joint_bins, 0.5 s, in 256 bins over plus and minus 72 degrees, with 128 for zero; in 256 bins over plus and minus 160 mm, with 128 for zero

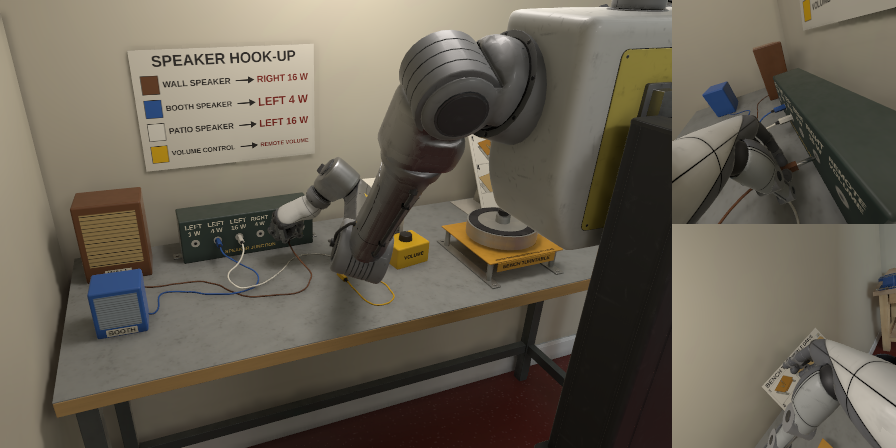R joints 16 58 15 138 -138 88 -66, 552 -313 460, 68 54 -50, 56 -82 -12, 104, tips 9 -10 133, 25 112 135, 7 113 135, -11 113 131. L joints 27 8 -18 69 -25 -91 120, 688 307 54, 33 1 -94, 4 -100 0, 0, tips 18 -42 123, 19 -62 124, 7 -49 68, -11 -47 60. Torso joints 921. Base. Camera -482 576 675, 85 -29 -43, -32 -95 1

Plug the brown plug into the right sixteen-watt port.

128 128 128 128 128 128 128 255 128 128 128 128 128 128 128 128 128 128 128 128 132 128 128 121 129 131 129 0 126 140 136 124 117 138 128 127 126 128 128 127 128 128 128 128
